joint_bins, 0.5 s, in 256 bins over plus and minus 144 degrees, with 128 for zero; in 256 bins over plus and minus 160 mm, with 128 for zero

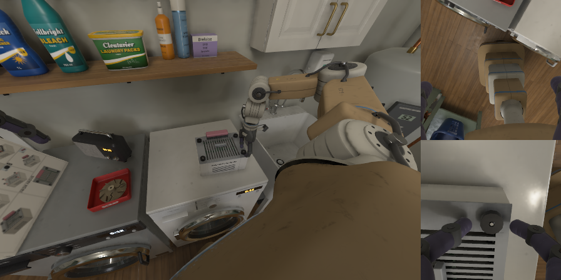R joints 108 80 -122 109 -75 -2 -29, 280 -500 133, 0 0 -100, -83 55 0, 41, tips 0 -29 146, 0 29 147. L joints 156 -10 -146 72 -35 80 -90, 398 95 486, 0 0 -100, 0 -100 0, 126, tips 0 75 146, 0 -74 147. Torso joints 622. Base. Head -45 44. Camera 74 -62 646, 51 -51 -70, -71 -71 0

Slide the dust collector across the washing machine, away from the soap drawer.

128 128 127 128 129 128 128 66 128 132 128 128 126 128 128 128 128 128 128 128 128 255 128 128 128 128 128 128 128 128 128 128 128 128
